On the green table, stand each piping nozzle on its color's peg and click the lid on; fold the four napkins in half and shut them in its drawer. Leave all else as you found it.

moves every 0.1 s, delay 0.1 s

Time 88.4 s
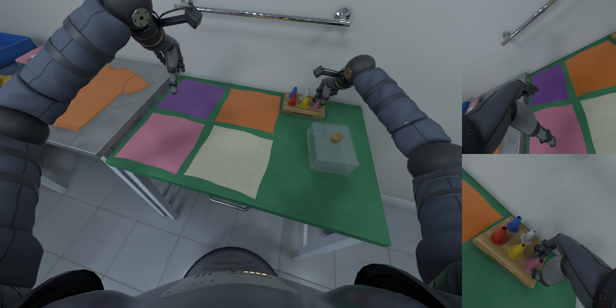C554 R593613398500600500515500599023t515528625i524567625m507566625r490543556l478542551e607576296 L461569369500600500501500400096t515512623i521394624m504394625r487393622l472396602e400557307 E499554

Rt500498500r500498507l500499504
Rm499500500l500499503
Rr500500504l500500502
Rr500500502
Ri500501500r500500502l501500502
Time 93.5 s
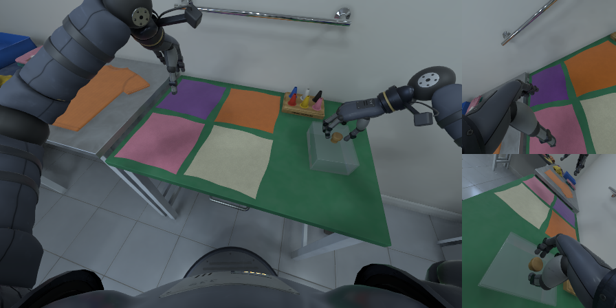C554 R587605344500600500405500533041t515519625i524575625m506575625r490541566l478540559e631570265 L461569369500600500501500400096t515512623i521394624m504394625r487393622l472396602e400557307 E499554

Rt500504499i500496500m500496500
Rt500505499i500496500m500496500
Rt500504500i500496500m500496500
Rt500499500i500496500m500496500
Rt500497500i500496500m500496500
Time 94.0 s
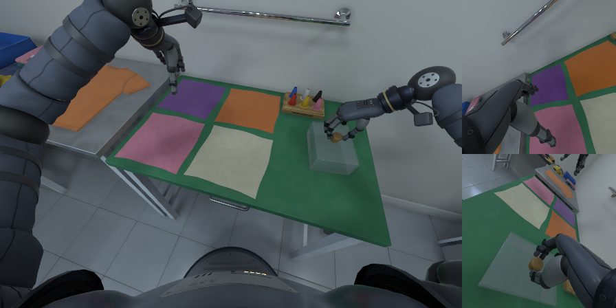C554 R587605344500600500405500533028t515525624i524568625m506568625r490541566l478540559e631570265 L461569369500600500501500400096t515512623i521394624m504394625r487393622l472396602e399557307 E499554

Ri500496500m500496500
Rt500501500i499500500m501500500
Rt501516497i499494499m500494498r500500499l501500499
Rt503530491i498488496m499488495r500500497l500500498
Rt504538484i498482493m499482491l501500497
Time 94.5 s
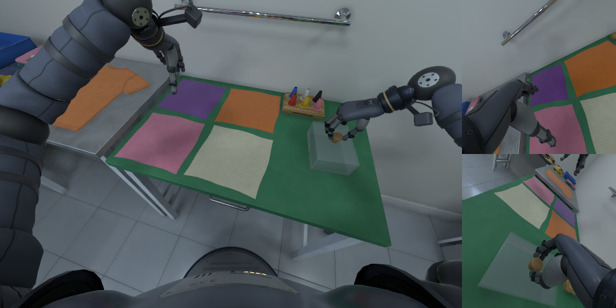C554 R587605344500600500405500533024t515526624i524565625m506565625r490541565l479540558e631570265 L461569369500600500501500400096t515512623i521394624m504394625r487393622l472396602e399557307 E499554

Rt504535485m499483492r500500497
Rt504536484i497481493m499481491r500500497l501501498
Rm499481492l500500498
Rr500500497l500500498
Rl500500498
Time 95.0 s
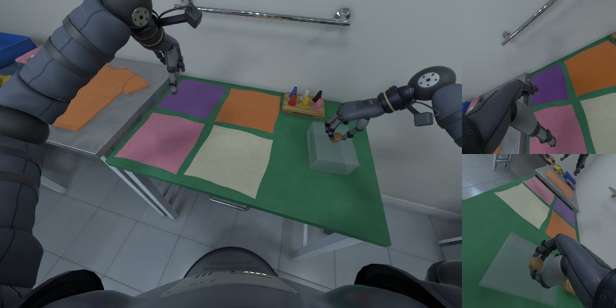C554 R587605344500600500405500533022t515528624i524564625m505565625r491540561l479540555e631570265 L461569369500600500501500400096t515512623i521394624m504394625r487393622l472396602e399557307 E499554

Rr499500497l500501498
hold
hold
R500497500r500501498l500501498
R500493500500502500500
R499487500500504500500
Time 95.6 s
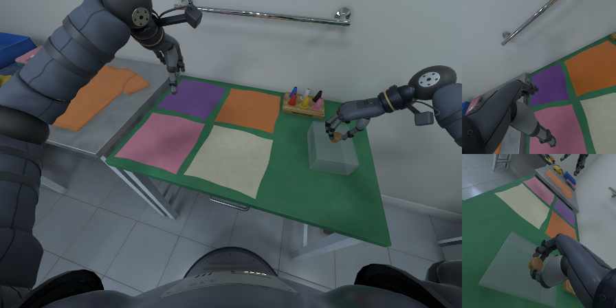C554 R587604344500600500406500534022t515528624i524564625m505565625r490541557l478542551e631569264 L461569369500600500501500400096t515512623i521394624m504394625r487393622l472396602e399557307 E499554

R499483500500506500500r500502499
R499478503500507500500
R499477507500507500500
R498482510500509500500
R498489511500512500500
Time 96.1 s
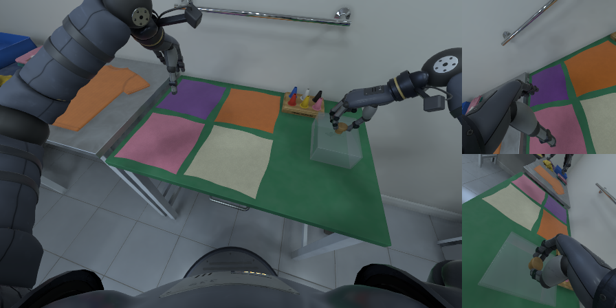C554 R586594346500600500410500544022t515528624i524564625m505565625r490543556l478542551e631567266 L461569369500600500501500400096t515512623i521394624m504394625r487393622l472396602e399557307 E499554

R498493509500515500500
R498496507500516500500e502494498
R498496509500516500500
R497495513501516500500
R496496514501516500500
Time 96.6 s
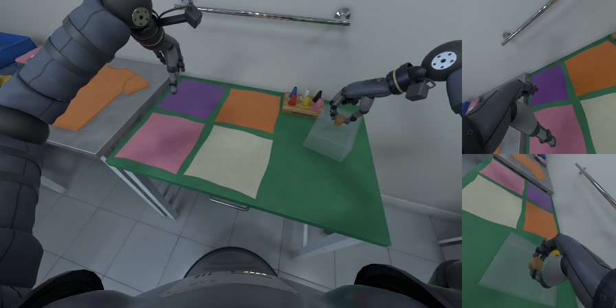C554 R586591352500600500427500568022t515528624i524564625m505565625r490543556l478542551e631566266 L461569369500600500501500400096t515512623i521394624m504394625r487393622l472396602e399557307 E499554

R497495515500516499500
R497495515500516499500
R496495515500516500500
R496495515500516500500
R497495514500516500500
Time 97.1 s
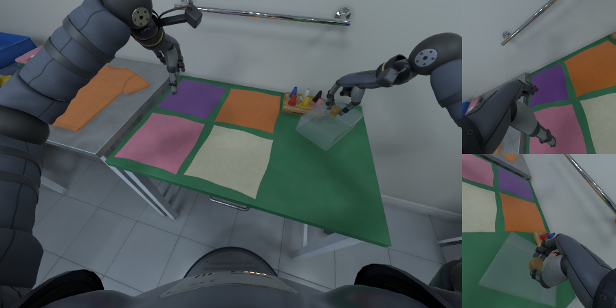C554 R584589361500600499454501589022t515528624i524564625m505565625r490543556l478542551e628567273 L461569369500600500501500400096t515512623i521394624m504394625r487393622l472396602e399557307 E499554

R497495514501516500500
R497495515501516500500
R496495515500516499500
R497495515500516499500
R496495515500516500500
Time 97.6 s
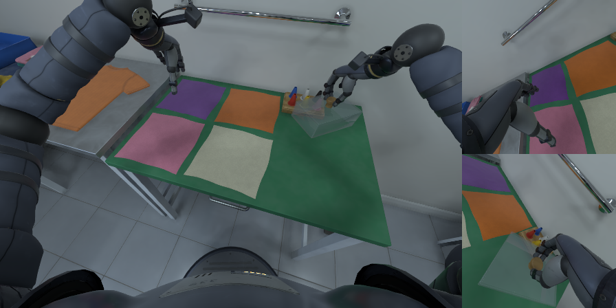C554 R582587369500600500480500598022t515528624i524564625m505565625r490543556l478542551e624567279 L461569369500600500501500400096t515512623i521394624m504394625r487393622l472396602e399557307 E499554

R496494514500516500500t503535485i496480492
R497495513500515499500
R497496512501515499500
R498496512501516500500
R498496511500516500500
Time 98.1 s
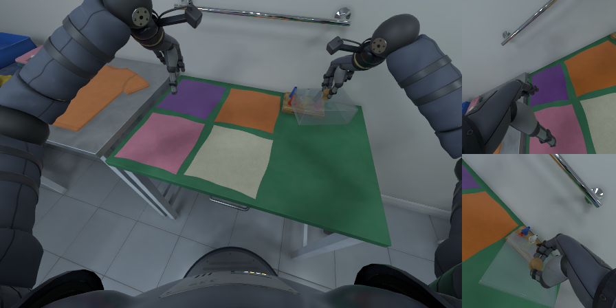C554 R581585377500600500513500599022t515528624i522564625m505565625r490543556l478542551e617567289 L461569369500600500501500400096t515512623i521394624m504394625r487393622l472396602e400557307 E499554

R498497510500516500500
R498497511500516500500
R498497514500514499500
R498496518500510499500e484492517
R499496526500505500500
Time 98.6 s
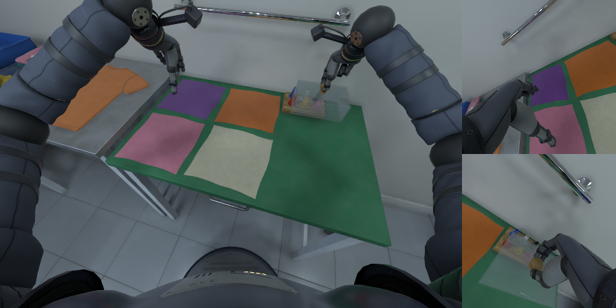C554 R580584383500600500538500593022t515528624i522564625m505565625r490543556l478542551e611566296 L461569369500600500501500400096t515512623i521394624m504394625r487393622l472396602e399557307 E499554

R500496532
R501498533t502536485m501481491
R503498532
R503499529
R503500525
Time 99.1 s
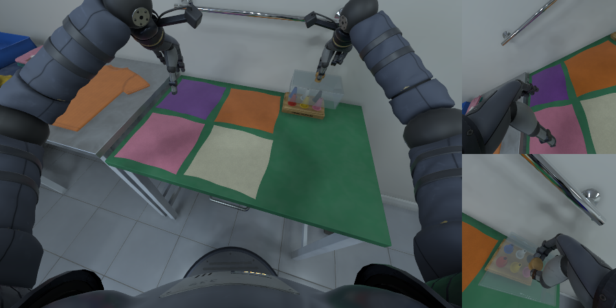C554 R581583402499600499540501591022t514527624i523564625m507565625r490543556l478542551e597561308 L461569369500600500501500400096t515512623i521394624m504394625r487393622l472396602e400557307 E499554

R502503519
R502505514
R501510508t504537484i498481493m499482492
R501513504
R500515501
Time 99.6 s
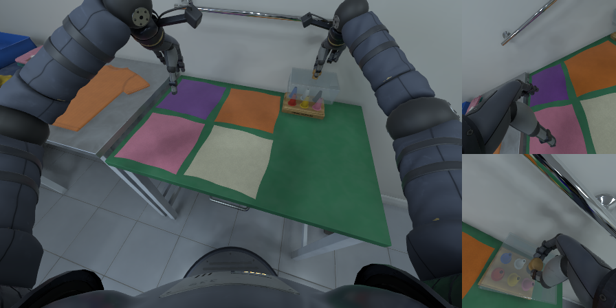C554 R582586409500600499540501592022t513527624i523563625m507565625r490543556l478542551e591559311 L461569369500600500501500400096t515512623i521394624m504394625r487393622l472396602e400557307 E499554

R500515500
R500514499
R500513499
R500509500
R500506500
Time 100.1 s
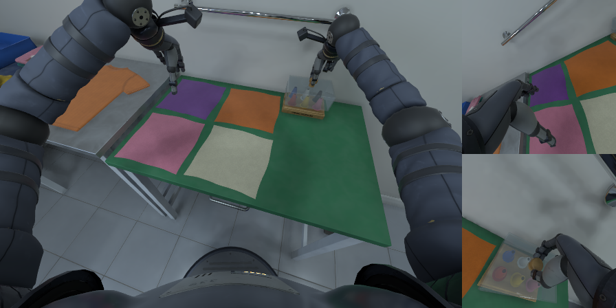C554 R582594409500600500540500592022t513527624i523563625m507565625r490543556l478542551e592564310 L461569369500600500501500400096t515512623i521394624m504394625r487393622l472396602e399557307 E499554

R500503499
Rt506537484i497482493m498481491
hold
hold
hold
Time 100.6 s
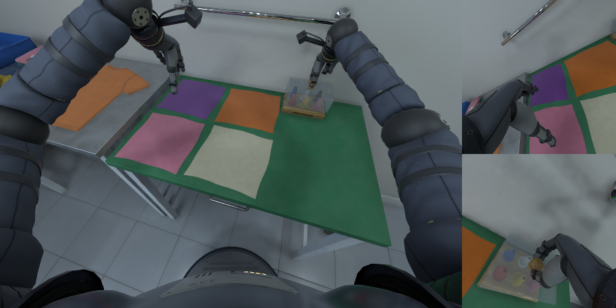C554 R582596409500600500540500592022t514527624i523563625m506565625r490543556l478542551e592565310 L461569369500600500501500400096t515512623i521394624m504394625r487393622l472396602e399557307 E499554

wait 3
R499499500500501500500
R499500500
R500501500500501499500
R500501500499502499500
R499501500
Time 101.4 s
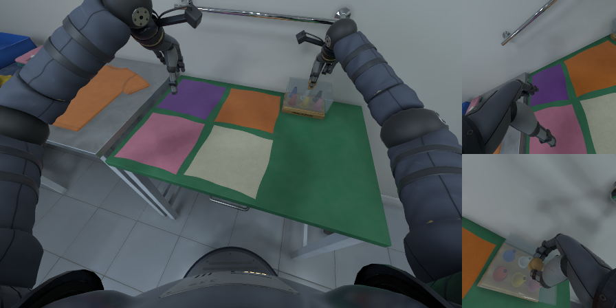C554 R582596409500600500542500591022t514527624i523563625m506565625r490543556l478542551e591565310 L461569369500600500501500400096t515512623i521394624m504394625r487393622l472396602e400557307 E499554

R499501500500501500500
R500502500
R500502500
R500502500
R500502500
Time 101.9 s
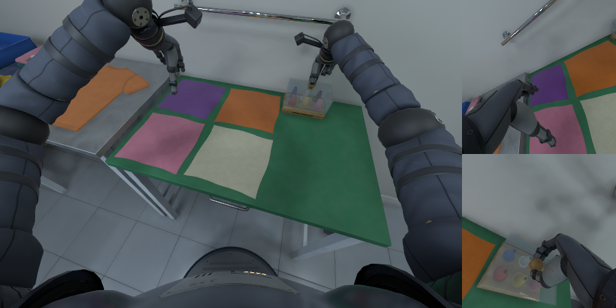C554 R582598409500600499543501590022t514527624i523563625m506565625r490543556l478542551e590565310 L461569369500600500501500400096t515512623i521394624m504394625r487393622l472396602e399557307 E499554

R500501500
R499501499
R499501499
R500502500
R501502500
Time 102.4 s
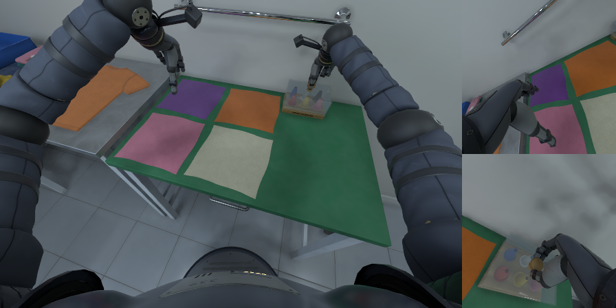C554 R582599409500600499543501590022t514527624i523563625m506565625r490543556l478542551e590566310 L461569369500600500501500400096t515512623i521394624m504394625r487393622l472396602e400557307 E499554

R501502500
R501503500
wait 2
R501504500
R501507500
R501509500
R501510500
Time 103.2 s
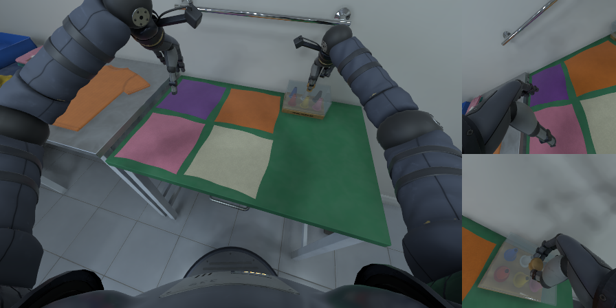C554 R582600410500600500543500590022t514527624i523563625m506565625r490543556l478542551e591567311 L461569369500600500501500400096t515512623i521394624m504394625r487393622l472396602e400557307 E499554

R501511500
R501512500t506537483
R501513500
R501514500
hold
hold
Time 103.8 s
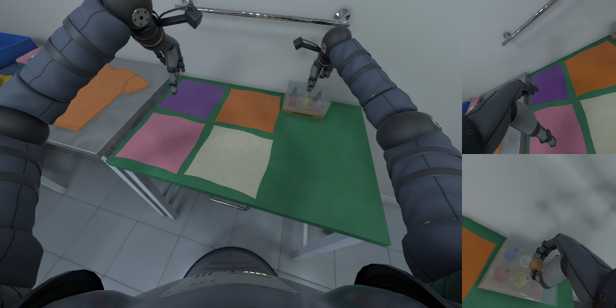C554 R582600410500600501543499590022t514527624i523563625m506564625r490543556l478542551e591567311 L461569369500600500501500400096t515512623i521394624m504394625r487393622l472396602e400557308 E499554

R501514500
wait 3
R501512500
R501510500
R501507500
R501505500
R501503500
R501501500
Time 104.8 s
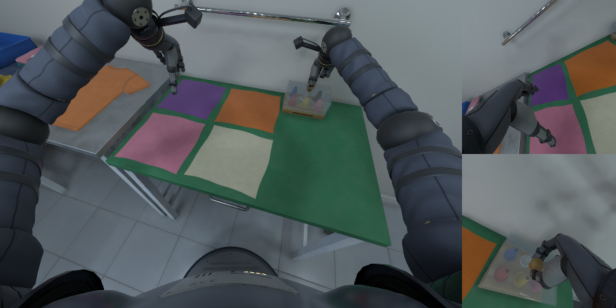C554 R582600410500600500543500590022t514527624i523563625m506564625r490543556l478542551e591567310 L461569369500600500501500400096t515512623i521394624m504394625r487393622l472396602e400557307 E499554

R501498500
R501496500
hold
hold
hold
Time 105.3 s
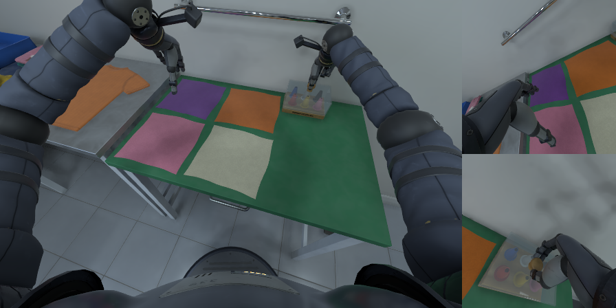C554 R582599409500600499543501590022t515527624i523563625m506564625r490543556l478542551e590566310 L461569369500600500501500400096t515512623i521394624m504394625r487393622l472396602e399557306 E499554

hold
Rt504537484i498482493m499483492
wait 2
R499498499
R499500499
R499501499
R500502500
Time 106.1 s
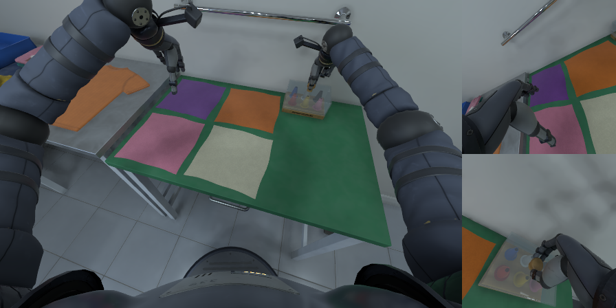C554 R582600409500600499543500590022t515527624i524563625m505564625r490543556l478542551e590566310 L461569369500600500501500400096t515512623i521394624m504394625r487393622l472396602e399557307 E499554

hold
Rt503529489i498487495m500487494
Rt501510498i499495499m500495499
Rt500499500i500501500m500501500
Rt500498500i500502500m500502500
Rt500497500i500503500m500503500
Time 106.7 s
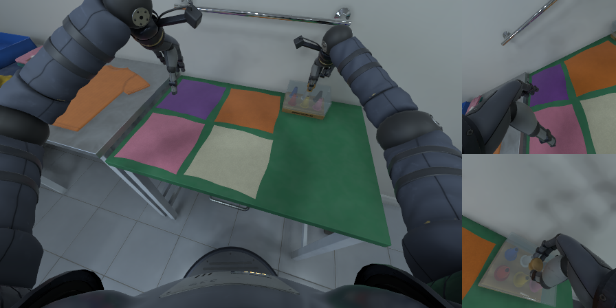C554 R582600410500600499543500590026t514524624i524565625m505566625r490543556l478542551e590566310 L461569369500600500501500400096t515512623i521394624m504394625r487393622l472396602e400557307 E499554

Rt500497500i500504500m500504500
Rt501489500i500512500m501513500r500498504l500499504
Rt501491500m501510500r500499504l500499503
Rt500494500r500498507l501498506
Rt500499500l500500503
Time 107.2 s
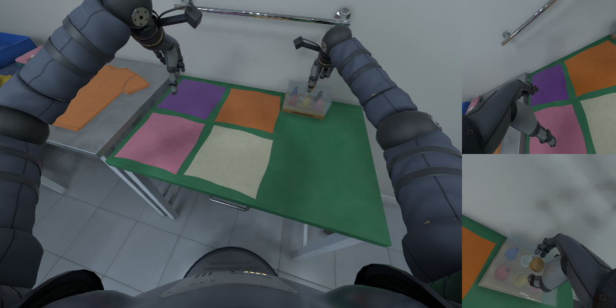C554 R582600409500600499543501590048t515515624i524577625m506578625r490541560l478540554e590567310 L461569369500600500501500400096t515512623i521394624m504394625r487393622l472396602e400557307 E499554

Rr500500504l500500503
Rm501500500r500500502l500500502
Rr500500502
hold
Rr500500501l500500501
Rr500500501
R500496499
R500492499l501499501
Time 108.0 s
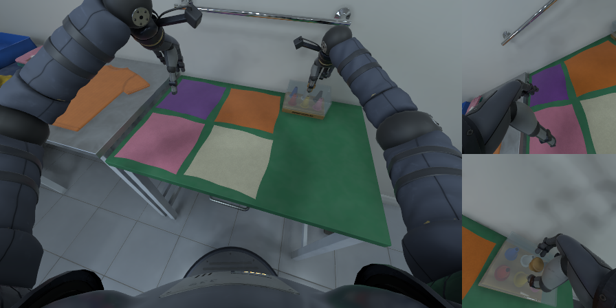C554 R582600409500600499543501590048t515515624i524578625m507578625r490540566l478540559e590567310 L461569369500600500501500400096t515512623i521394624m504394625r487393622l472396602e400557307 E499554

R500486500
R499481499
R496477493
R494477486
R491485479504497499500
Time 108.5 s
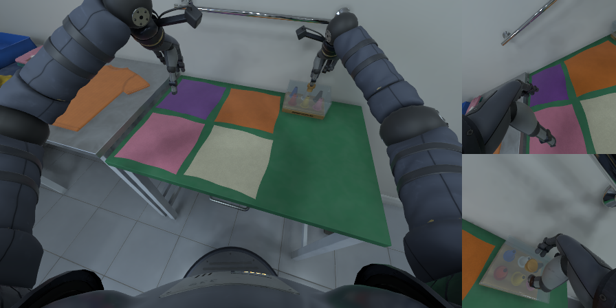C554 R581591407501600499543500590048t515515624i524578625m507578625r490540566l479539560e593563310 L461569369500600500501500400096t515512623i521394624m504394625r487393622l472396602e400557307 E499554

R489494473508493498500
R486499466510492498500e535518473
R483499461510492499500e534514471
R481499458509491499500e530510472
R481499457509491498500
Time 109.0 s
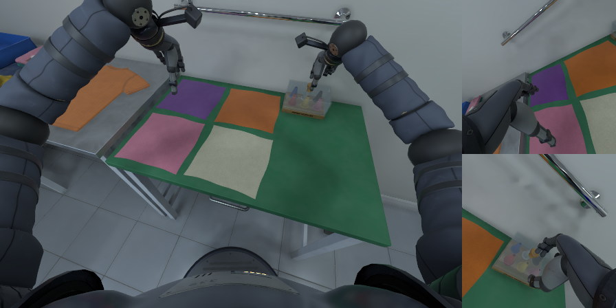C554 R574588393503599514533486593048t515515624i524578625m507578625r490540566l479539560e606570299 L461569369500600500501500400096t515512623i521394624m504394625r487393622l472396602e399557307 E499554

R481500458509492498500
R481500458509492499500
R482499458509492499500
R482499458509492498500
R482500459509492498500
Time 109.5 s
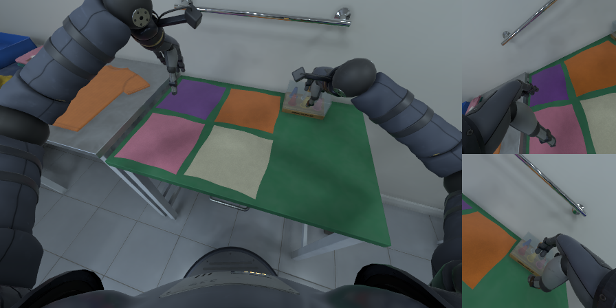C554 R564587370503594533517467593048t515515624i524578625m507578625r490540566l479539560e619575284 L461569369500600500501500400096t515512623i521394624m504394625r487393622l472396602e399557307 E499554

R482500461509492499500
R484500465508493499500e510497483
R487500470506494499500
R489499476505495499500
R491500480504496499500
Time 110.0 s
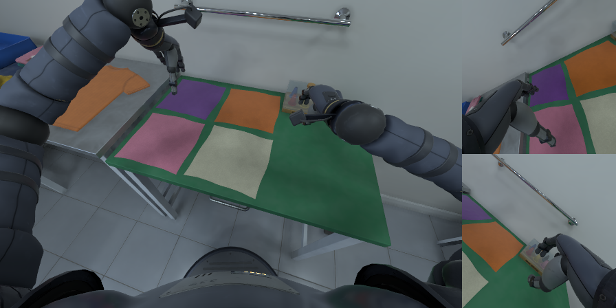C554 R555586351501588548504452588048t515515624i524578625m507578625r490540566l479539560e626575273 L461569369500600500501500400096t515512623i521394624m504394625r487393622l472396602e399557307 E499554

R494500486503497499500
R496500491
R498500496
R499500500500500500500
hold
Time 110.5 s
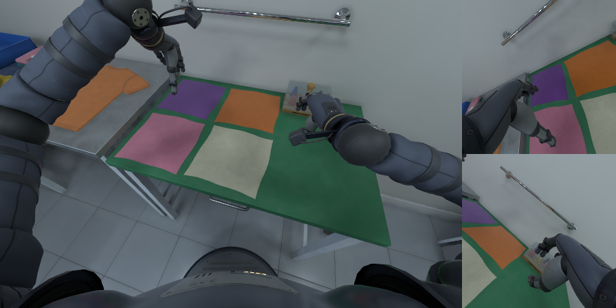C554 R551586344500585552499448585048t515515624i524578625m507578625r490540566l479539560e627575271 L461569369500600500501500400096t515512623i521394624m504394625r487393622l472396602e400557307 E499554

R500500500
hold
hold
hold
R500501500
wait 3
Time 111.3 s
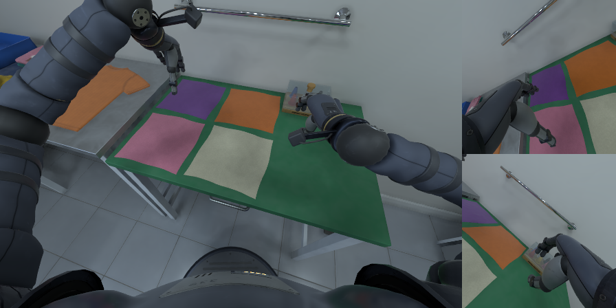C554 R551586344500585552499448585048t515515624i524578625m507578625r490540566l479539560e627575271 L461569369500600500501500400096t515512623i521394624m504394625r487393622l472396602e399557307 E499554

E506500
E525500
E552500
E584501
E612501
E635501
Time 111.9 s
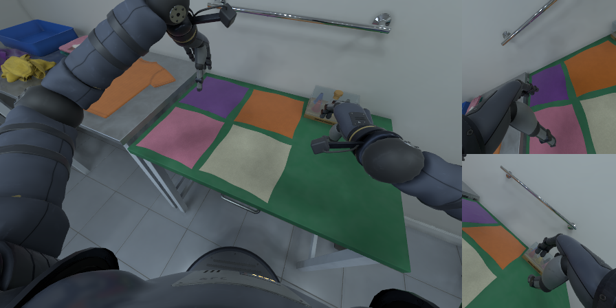C554 R577586328512585550520448583048t515515624i524578625m507578625r490540566l479539560e632575238 L496569374500600500476500403096t515512623i521394624m504394625r487393622l472396602e421557329 E513554

E650501
E657501
E655501
E645501
E625501
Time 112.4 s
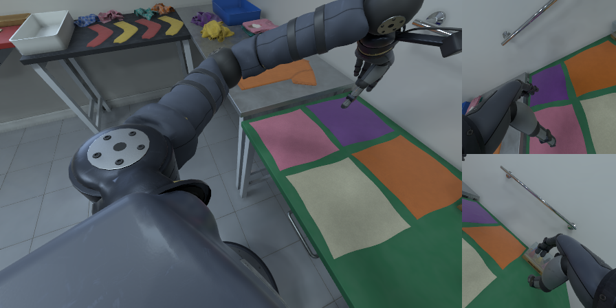C554 R621586250543585529571448548048t515515624i524578625m507578625r490540566l479539560e602575147 L592569339500600500417500444096t515512623i521394624m504394625r487393622l472396602e506557356 E555554

E599501
E566500
hold
hold
hold
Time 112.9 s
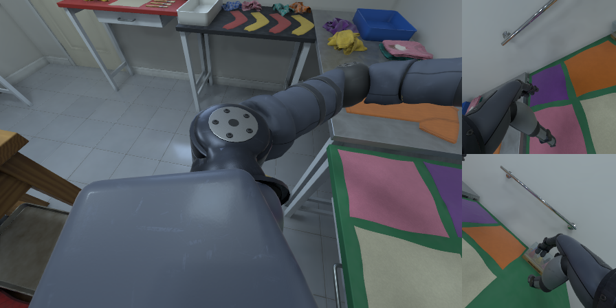C554 R614586187552585504585448506048t515515624i524578625m507578625r490540566l479539560e546575107 L633569278500600500400500493096t515512623i521394624m504394625r487393622l472396602e567557336 E585554

hold
hold
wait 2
B497500500
B485500500
B469500500
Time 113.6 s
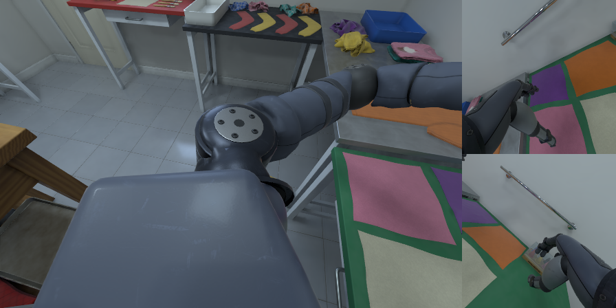C554 R613586186552586503585448505048t515515624i524578625m507578625r490540566l479539560e542575106 L633570277500600500400500494096t515512623i521394624m504394625r487393622l472396602e566557335 E586554

B457500500
B451500500
B454500500
B464500500
B479500500
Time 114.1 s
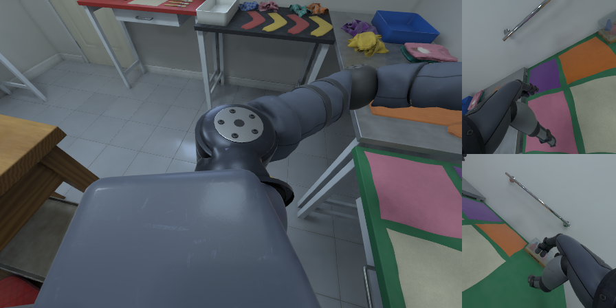C554 R614586186552585503585448505048t515515624i524578625m507578625r490540566l479539560e546575107 L634569277500600500400500494096t515512623i521394624m504394625r487393622l472396602e569557335 E586554

hold
hold
hold
hold
hold
